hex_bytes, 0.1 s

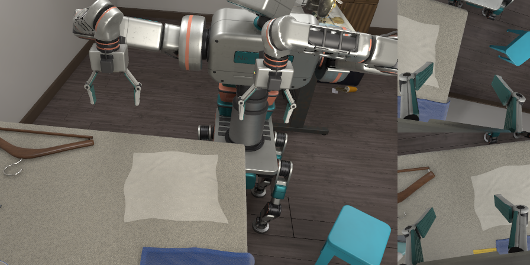R -234 595 885, 0 100 0, 100 0 1, 123. L 225 594 826, 0 100 0, 100 0 -5, 123. Camera 836, 3 63 78, 100 -5 0

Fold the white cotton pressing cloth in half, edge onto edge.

7FD8268468038006653EA84979D8387FE8017753D1
